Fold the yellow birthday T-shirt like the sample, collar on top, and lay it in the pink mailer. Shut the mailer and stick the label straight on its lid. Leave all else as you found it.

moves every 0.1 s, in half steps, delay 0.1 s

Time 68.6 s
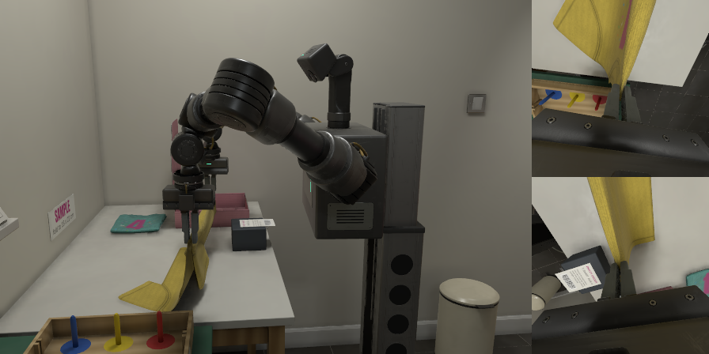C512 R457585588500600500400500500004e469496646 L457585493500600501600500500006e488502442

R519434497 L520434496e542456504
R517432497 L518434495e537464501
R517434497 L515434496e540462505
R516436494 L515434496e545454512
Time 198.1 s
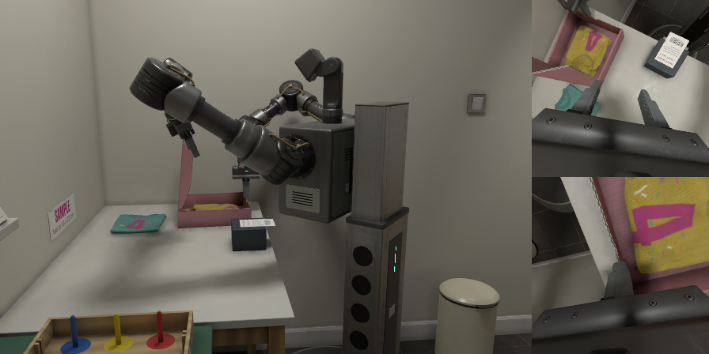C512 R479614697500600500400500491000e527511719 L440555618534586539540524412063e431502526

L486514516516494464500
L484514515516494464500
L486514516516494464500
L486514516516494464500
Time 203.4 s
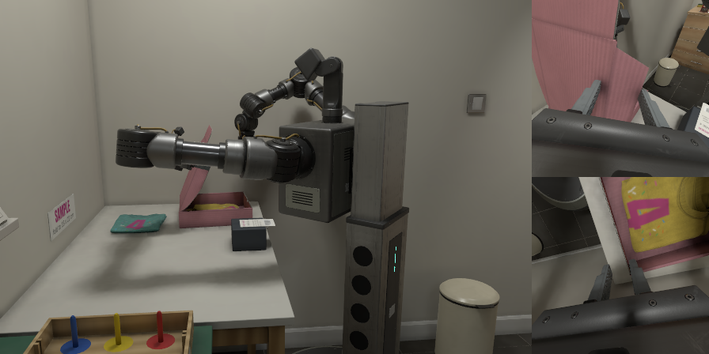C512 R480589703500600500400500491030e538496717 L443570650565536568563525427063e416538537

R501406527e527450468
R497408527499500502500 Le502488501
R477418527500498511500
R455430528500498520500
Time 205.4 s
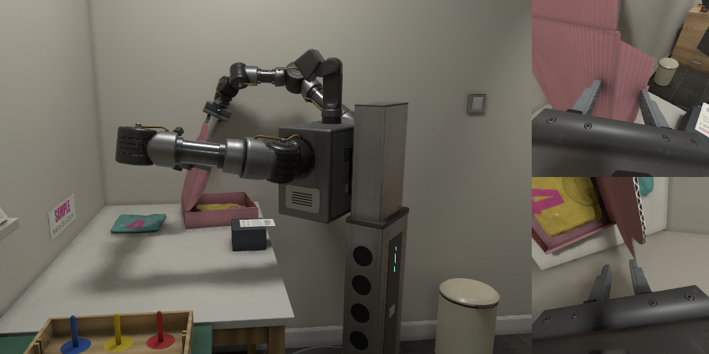C512 R438551721457590499411457487030e532492709 L443570650565536568563525427063e416537537

hold
hold
R490500498502496496500
R481498494502494490500
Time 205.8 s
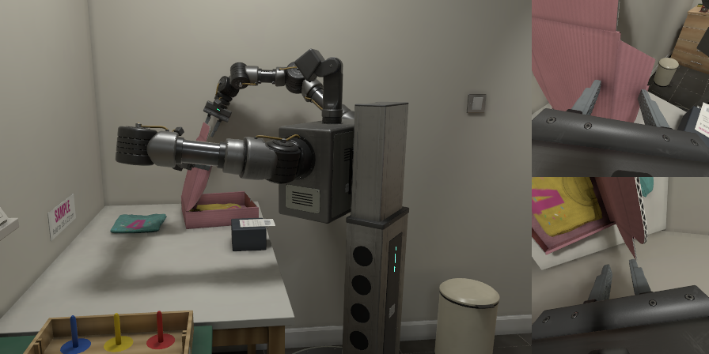C512 R438551720457590499411457487030e532492709 L443570650565536568563525427063e416537537

R472498489503492488500
R470498489503490488500
R473498492503490488500
R476498494502492490500
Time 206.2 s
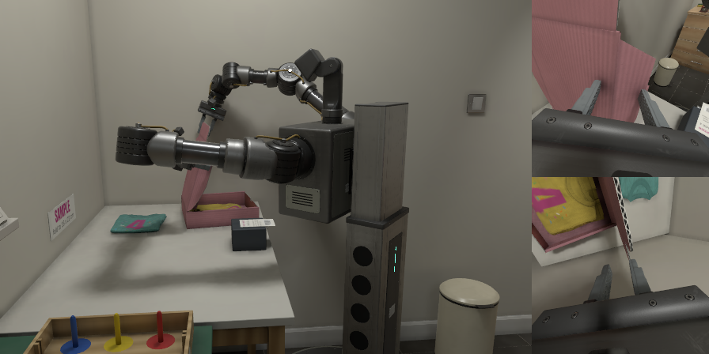C512 R432551719464593498409464480030e520496697 L443570650565536568563525427063e416537537

R481508494501494494500
R486522496
R489530500
R491532500
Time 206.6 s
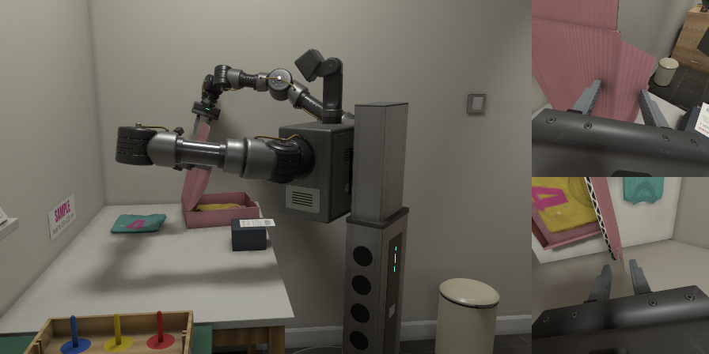C512 R429553717468595497408468477030e514501693 L443570650565536568563525427063e416537537

R489530500
R490530498
R495520498
hold
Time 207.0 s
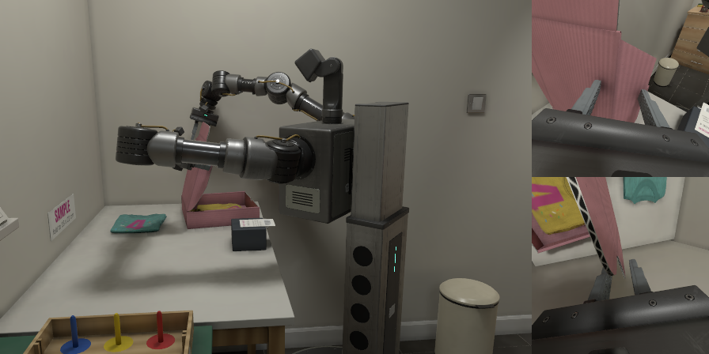C512 R427559717468595497408468477030e513503694 L443570650565536568563525427063e416537537

hold
hold
hold
R499500502500500500478
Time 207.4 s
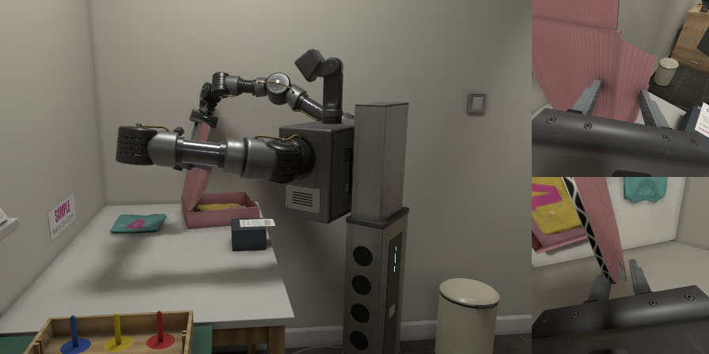C512 R427559717468595497408468477030e513503694 L443570650565536568563525427063e416537537

hold
R500500500
hold
hold
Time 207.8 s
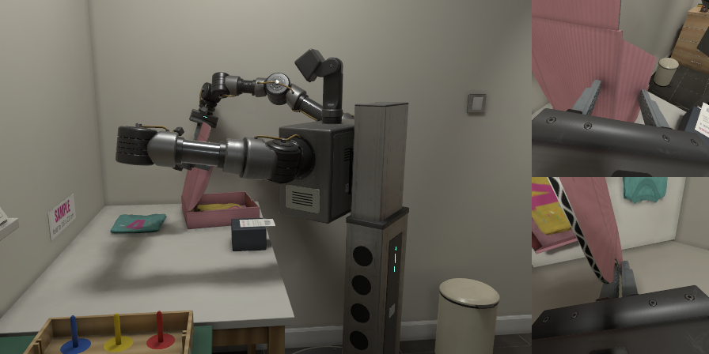C512 R427559718468595497408468477006e513504694 L443570650565536568563525427063e416537537

hold
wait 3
R502500501496512498500
R506502501493524497500
R506502501490532498500
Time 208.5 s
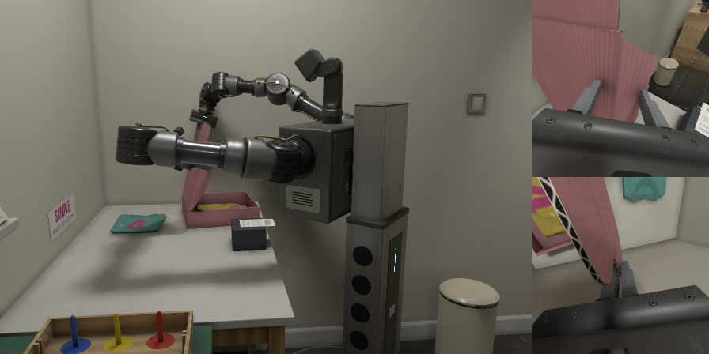C512 R427560718469595497406469485006e512504693 L443570650565536568563525426063e416537537

R506502501490532498500
R506502501490532498500
R506502501490532498497
R507502499490532498500
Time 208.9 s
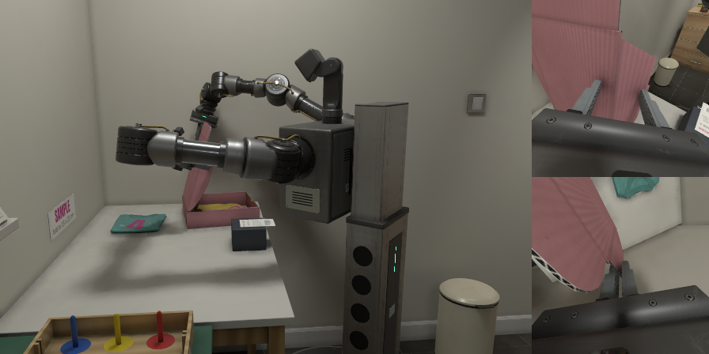C512 R428560718469595498405470508007e512505693 L443570650565536568563525426063e416537537

R509504500490530498500e494508499
R509504500490530498508
R507502499490530498500
R507502499490530498500
